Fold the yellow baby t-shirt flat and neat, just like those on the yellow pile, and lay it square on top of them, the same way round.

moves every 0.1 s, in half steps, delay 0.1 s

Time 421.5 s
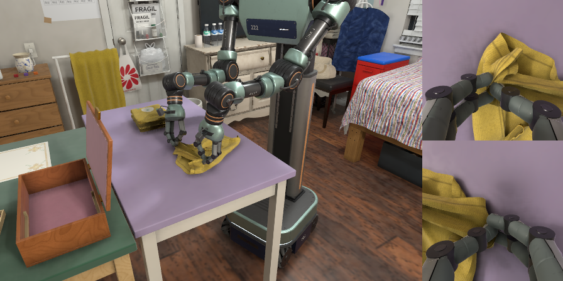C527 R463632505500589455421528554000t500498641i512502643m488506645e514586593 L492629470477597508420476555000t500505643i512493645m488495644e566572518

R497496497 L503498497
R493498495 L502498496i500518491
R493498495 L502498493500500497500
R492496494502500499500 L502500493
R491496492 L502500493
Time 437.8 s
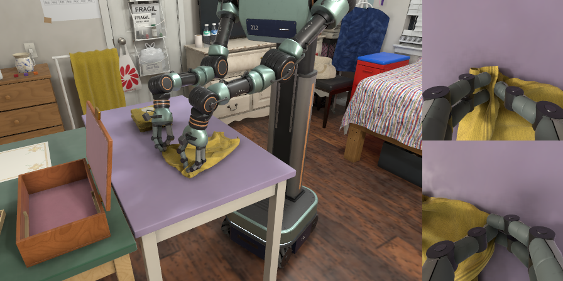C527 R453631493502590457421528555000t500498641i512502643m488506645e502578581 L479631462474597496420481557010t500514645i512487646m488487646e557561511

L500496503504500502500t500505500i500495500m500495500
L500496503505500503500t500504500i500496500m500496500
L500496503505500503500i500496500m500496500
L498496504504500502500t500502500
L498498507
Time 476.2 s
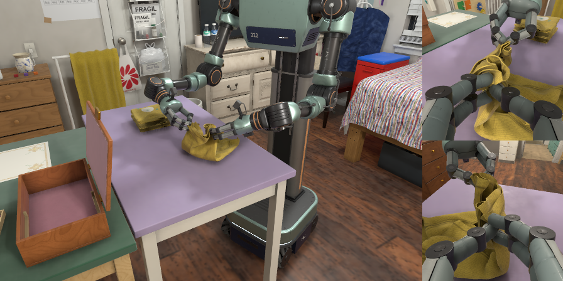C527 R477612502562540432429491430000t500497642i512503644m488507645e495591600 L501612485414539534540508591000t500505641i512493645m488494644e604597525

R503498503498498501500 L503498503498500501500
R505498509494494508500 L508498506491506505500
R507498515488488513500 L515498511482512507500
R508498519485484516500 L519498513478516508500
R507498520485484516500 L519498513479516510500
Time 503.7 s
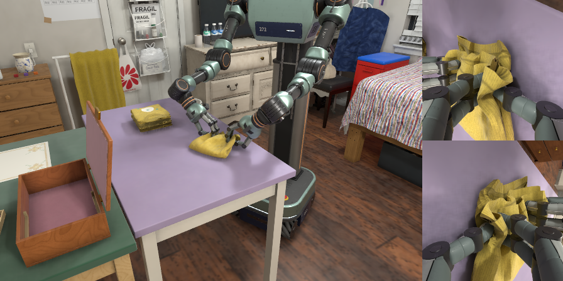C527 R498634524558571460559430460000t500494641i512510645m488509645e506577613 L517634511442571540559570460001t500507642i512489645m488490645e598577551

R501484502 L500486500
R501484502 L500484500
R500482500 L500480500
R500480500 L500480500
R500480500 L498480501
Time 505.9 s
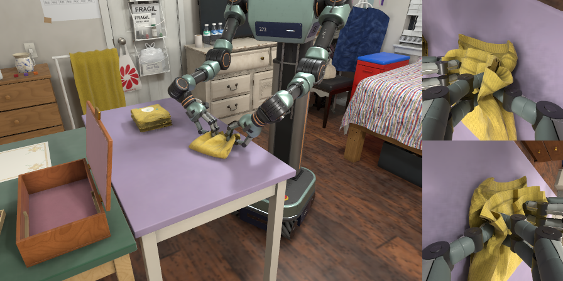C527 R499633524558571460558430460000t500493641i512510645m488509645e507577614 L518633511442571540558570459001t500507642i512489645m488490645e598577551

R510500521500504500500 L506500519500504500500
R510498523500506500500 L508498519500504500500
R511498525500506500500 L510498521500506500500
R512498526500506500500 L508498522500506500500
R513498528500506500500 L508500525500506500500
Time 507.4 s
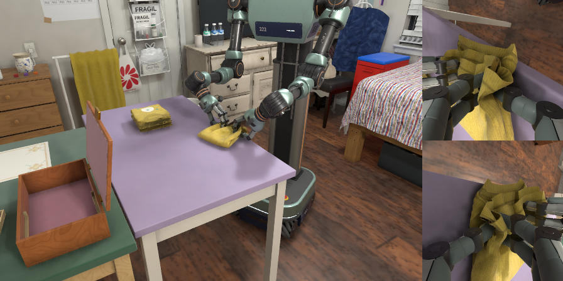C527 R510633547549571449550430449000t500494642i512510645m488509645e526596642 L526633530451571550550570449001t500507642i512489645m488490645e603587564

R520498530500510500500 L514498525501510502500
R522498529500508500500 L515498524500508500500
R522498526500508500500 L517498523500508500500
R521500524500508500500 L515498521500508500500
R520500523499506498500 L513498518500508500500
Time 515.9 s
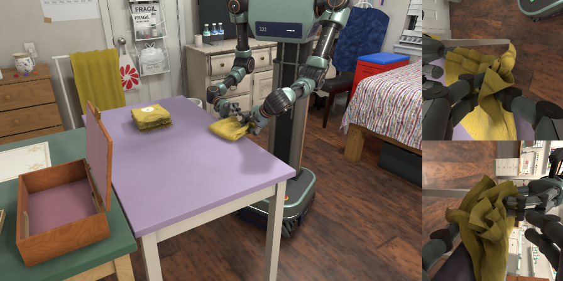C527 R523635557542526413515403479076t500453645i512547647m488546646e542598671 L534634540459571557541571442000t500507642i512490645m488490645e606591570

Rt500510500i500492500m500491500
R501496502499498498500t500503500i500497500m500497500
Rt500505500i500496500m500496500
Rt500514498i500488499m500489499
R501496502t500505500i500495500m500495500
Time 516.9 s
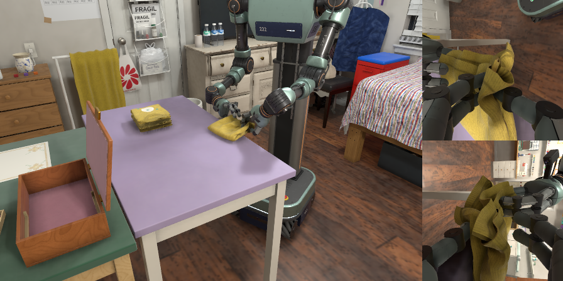C527 R523634557544524413514403480037t500475644i512529646m488529645e541598671 L534634540459571557541571442000t500507642i512490645m488490645e606591570

R500496503t500504500i500496500m500496500
R500496503499498498500t500500501i500498501m500498501
Rt500503500i500497500m500497500
R500498503t500511497i500490498m500491498
R500496503500498500500t500503500i500495500m500496500
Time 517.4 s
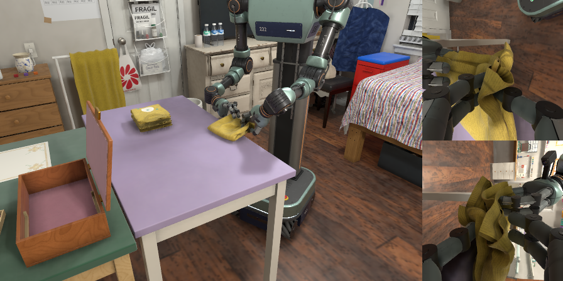C527 R523633558545523414513403481033t500476645i512526646m488526646e540598671 L534634540459571557541571442000t500507642i512490645m488490645e606591570

Rt500502501m500497501
R500496503497498500500t500500502i500498501m500498501
Ri500497501m500497501
Rt500504500i500496500m500496500
Rt500504500i500495500m500496500
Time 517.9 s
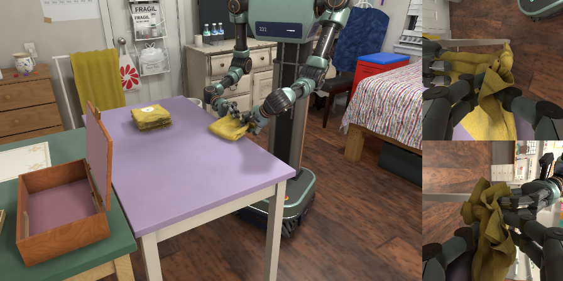C527 R522633558547522414513402482021t500482645i512519647m488520646e539598671 L534634540459571557541571442000t500507642i512490645m488490645e606591570

R500502503499498498500t500504500i500495500m500495500
R500504503t500504500i500495500m500495500
R500504503t500504500i500495500m500495500
R500504503t500504500i500495500m500495500
R500504503500498500500t500504500i500495500m500495500
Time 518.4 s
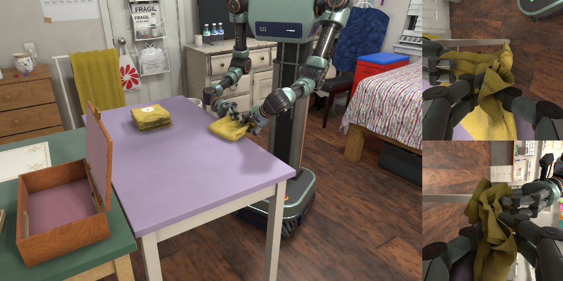C527 R522634559547521415513402483010t500487645i512513647m488514647e538598671 L534634540459571557541571442000t500507642i512490645m488490645e606591570

R501502502t500505500i500495500m500495500
Rt500505500i500494500m500494500
Rt500506500i500494500m500494500
Rt500502499i500493499m500493499
Ri500491499m500491499
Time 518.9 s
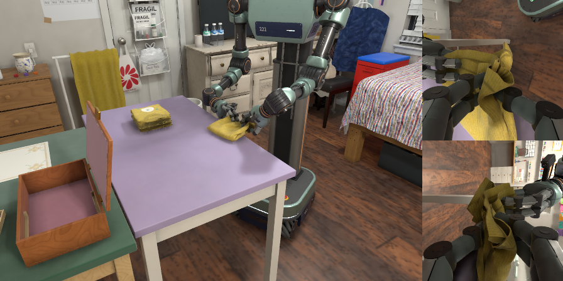C527 R522635559548521415513402483004t500489647i512509648m488511648e537598671 L534634540459571557541571442000t500507642i512490645m488490645e606591570

Ri500491498m500491498
Rm500491498
Rt500516493i500489494m500489494
Rt500526487i500482490m500482490
Rt500533481i500476486m500477486
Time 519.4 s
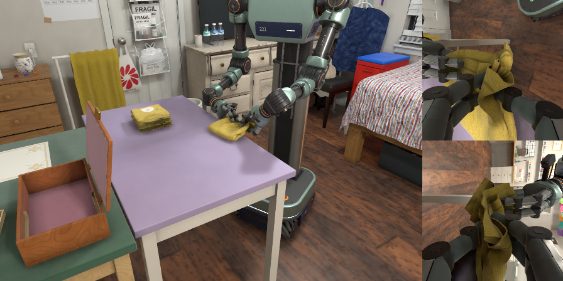C527 R522635559548521415513402483002t500487647i512506648m488507648e537598671 L534634540459571557541571442000t500507642i512490645m488490645e606591570

Rt500532482
Lt500483491i500516492m500517492
L500496503t500484492i500515493m500516493
L501496504501498502500t500485492i500514493m500515493
L501496504503498503500t500491496i500509496m500510496
L500494503t500504502i500499500m500499500
L500494503501500504500t500510503i500494501m500494501
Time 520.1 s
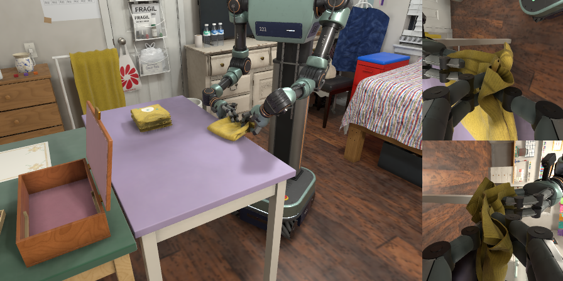C527 R522635559548521415513402483002t500487647i512506648m488507648e537598671 L534633541457570558541572443001t500507642i512490645m488490645e606591571

L500494503501498504500t500514503i500491501m500490501
Lt500514503i500490501m500490501
L501494502503498503500t500507501i500494500m500494500
L501494502t500504500i500495500m500495500
L501494502503498503500t500503500i500495500m500495500
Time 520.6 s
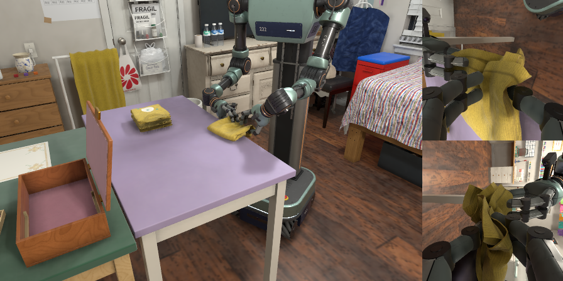C527 R522635559548521415513402483002t500487647i512506648m488507648e537598671 L534632541455567558540574445026t500523646i512480646m488480646e608591571

L503494500505498506500t500503500
L506492498505498509500t500505500i500495500m500495500
L509492492505496509500m500497500
L511492491508496509500t500505500i500496500m500496500
L512492490508496509500t500503500i500497500m500497500
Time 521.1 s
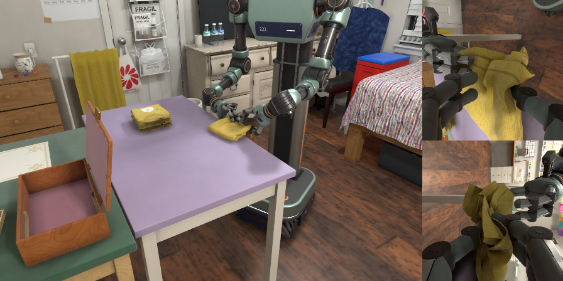C527 R522635559548521415513402483002t500487647i512506648m488507648e537598671 L535630540449562560536578450037t500528646i512474646m488474647e611592569

L512492487507498508500t500504500i500495500m500495500
L512494487508498509500
L512496487508496509500t500504500i500495500m500496500
L514498488507496508500i500497500m500497500
L512500490507496508500t500504500i500496500m500496500
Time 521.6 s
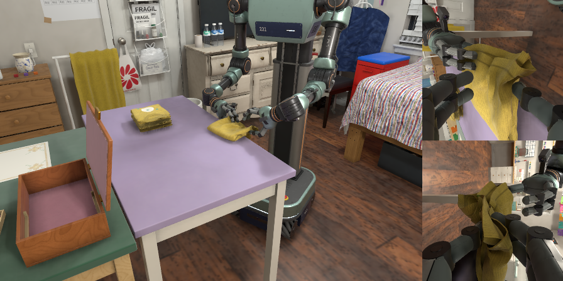C527 R522635559548521415513402483002t500487647i512506648m488507648e537598671 L538629536443553562531585457048t500533646i512468647m488468647e616592565

L511500488507496508500
L512500487507496508500t500504500i500496500m500496500
L512500487507496508500
L514504488507496508500t500504500i500496500m500496500
L514504488507498508500
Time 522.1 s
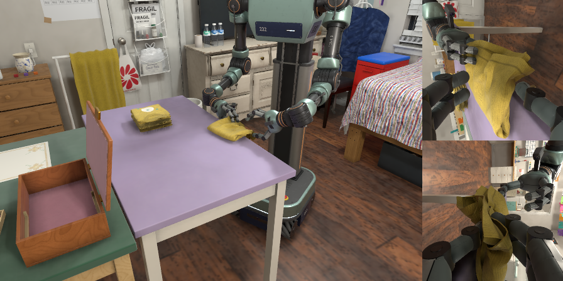C527 R522635559548521415513402483002t500487647i512506648m488507648e537598671 L541629532437545563526589463057t500537646i512464646m488464647e620591562

L514504485507498508500t500504500i500496500m500496500
L514506485507496508500
L512506487507496505500
hold
Lt500501500m500499500
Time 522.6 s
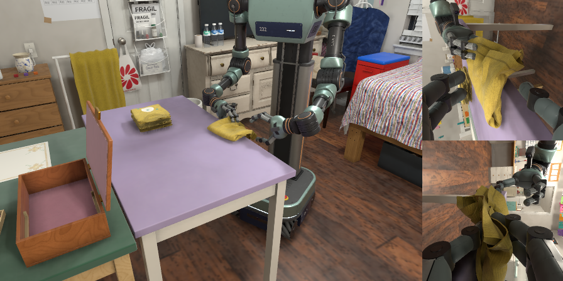C527 R522635559548521415513402483002t500487647i512506648m488507648e537598671 L544631528433537564522593470064t500541646i512460646m488460647e621589558

hold
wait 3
L501498502
L501500502t500501500i500499500m500499500
L498502501501500502500
L496504501503500503500t500502500i500498500m500498500
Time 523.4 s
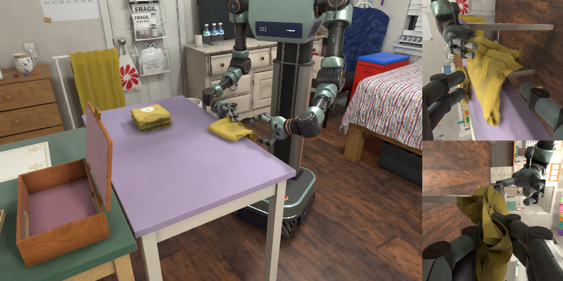C527 R522635559548521415513402483002t500487647i512506648m488507648e537598671 L544631528433537564522593470066t500542646i512459646m488459647e621589558

L493506501504500505500i500498500
L493506501504500505500t500503500i500497500m500497500
L493506504505500503500t500502500
L491506505505500503500t500503500i500496500m500496500
L491508508505500503500i500497500
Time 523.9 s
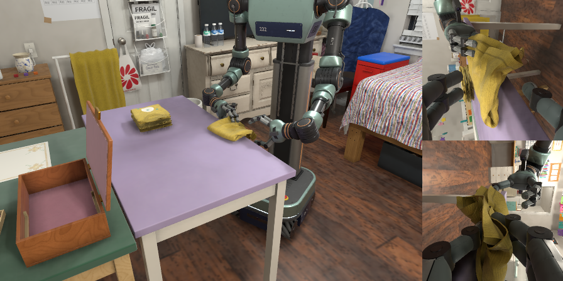C527 R522635559548521415513402483002t500487647i512506648m488507648e537598671 L542634529431531566518595474072t500545646i512456646m488456647e618587555

L489506509505500503500t500503500i500496500m500496500
L488504510507500505500
L486504512t500502500
L488502513501500502500
L487500516
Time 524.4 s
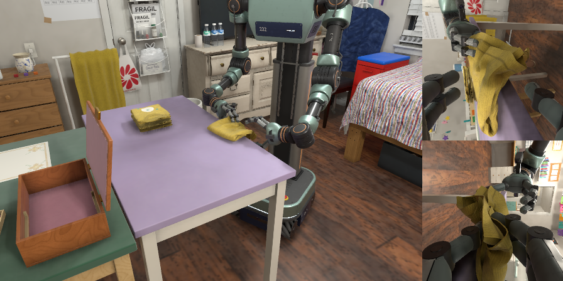C527 R522635559548521415513402483002t500487647i512506648m488507648e537598671 L538635531431526567515597479079t500548646i512453646m488452647e614586555

L487500519
L486498520
L486498520
L486498523
L487498522
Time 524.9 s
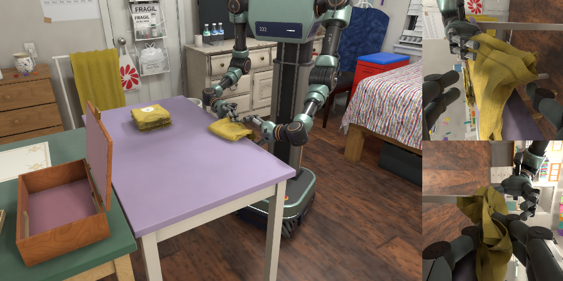C527 R522635559548521415513402483002t500487647i512506648m488507648e537598671 L534635536431526567515596479079t500548646i512453646m488452647e613588559

L490500519
L492500518
L492498512
hold
L500498503
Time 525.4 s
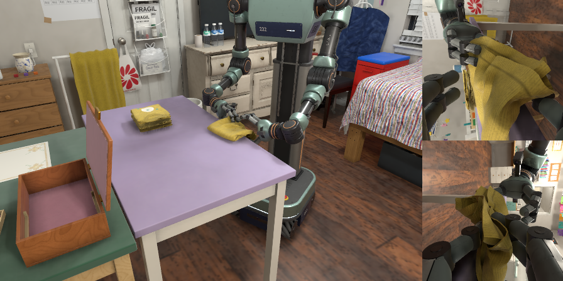C527 R522635559548521415513402483002t500487647i512506648m488507648e537598671 L531636540431526567515596479079t500548646i512453646m488452647e612589562

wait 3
L501500502t500502500i500498500m500498500
Lt500504500i500496500m500496500
L500502503
L500504503t500503500i500497500m500497500
L498504501t500504500i500496500m500496500
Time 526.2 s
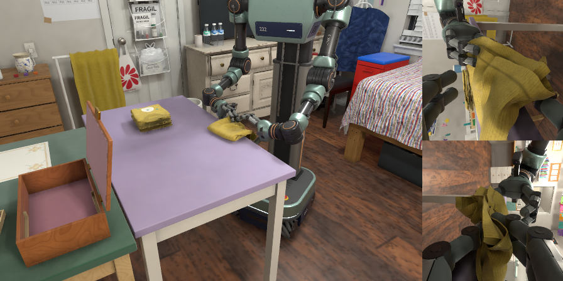C527 R522635559548521415513402483002t500487647i512506648m488507648e537598671 L531637540431526567515597479086t500552646i512449647m488449647e612589562

L498502501t500503500i500497500m500497500
L500502503t500504500i500496500m500496500
L501502502
hold
hold
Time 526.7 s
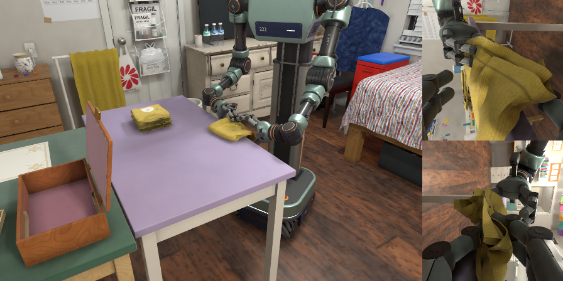C527 R522635559548521415513402483002t500487647i512506648m488507648e537598671 L531637540431526567515597479095t500557646i512445647m488445647e611589561

hold
L500498503t500497500i500502500m500503500
L500498506501500502500t500493500i500504500
L498498507t500495500i500503500
L500498506500502500500t500496500i500503500m500503500
L501498504500502500500t500488500i500510501m500510501
Lt500499500i500505500m500505500
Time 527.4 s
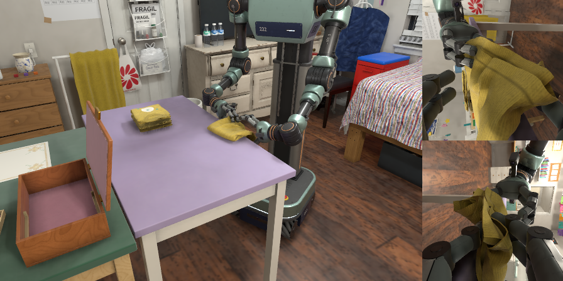C527 R522635559548521415513402483002t500487647i512506648m488507648e537598671 L531637541431525568515597479086t500551646i512448647m488448647e611589561

L504496502t500500499i500505500m500504500
L506496500501502502500t500502500i500504500m500504500
L506496500i500504500m500504500
L506494500t500494500i500505500m500504500
L505494503502500499500t500496500i500505500m500504500
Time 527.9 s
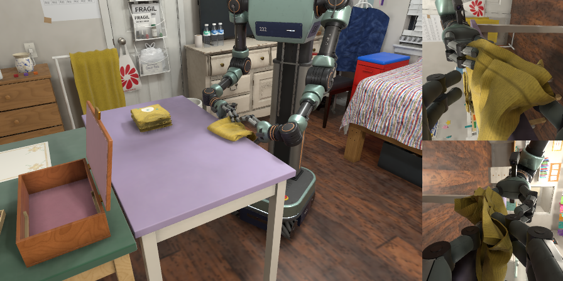C527 R522635559548521415513402483002t500487647i512506648m488507648e537598671 L531637541432524569514597480074t500548646i512456647m488456647e611589561

L505494503t500493500i500505500m500505500
L507494502500502500500i500505500
L507494502t500495500i500505500m500505500
L505494503501502502500t500495500i500505500m500505500
L505494503t500495500i500505500m500505500
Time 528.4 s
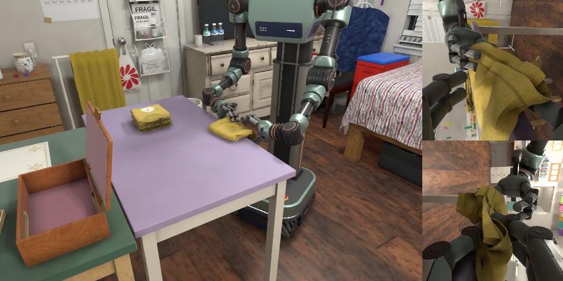C527 R522635559548521415513402483002t500487647i512506648m488507648e537598671 L533636541432524570514597480060t500540646i512463647m488462647e612589561

L507494502t500495500i500505500m500505500
Lt500495500i500505500m500506500
L504494502500502500500t500495500i500506500m500506500
L506494500t500495500i500506500m500506500
L506494500t500495500i500506500m500506500
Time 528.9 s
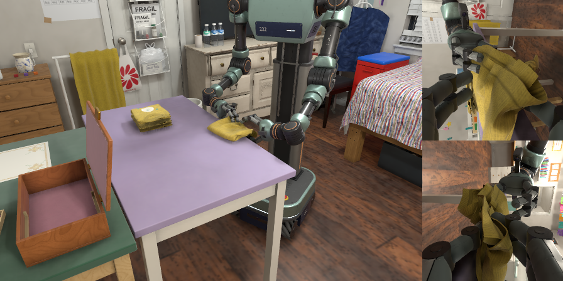C527 R522635559548521415513402483002t500487647i512506648m488507648e537598671 L534635541433523570513597481046t500533646i512470647m488469647e613589561

L507494502503502500500t500494500i500506500m500506500
L507492502t500494500i500505500m500506500
L506492500t500494500i500506500m500506500
L506494500t500494500m500506500
L506496500t500494500i500506500m500506500
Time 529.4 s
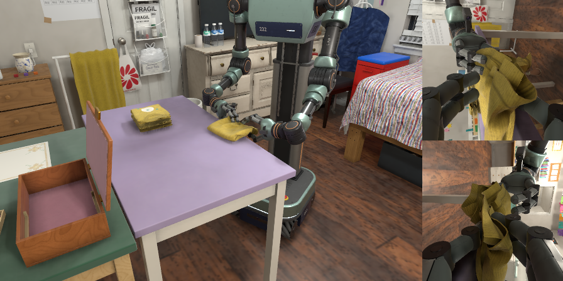C527 R522635559548521415513402483002t500487647i512506648m488507648e537598671 L536633541434522571513597482030t500525646i512478647m488478647e614590561

L506496500501502502500t500494500
L504498499t500495498i500505498m500505498
Lt500487495i500511496m500511496
L503500500t500495500i500505500m500506500
L503502500500502500500m500503501
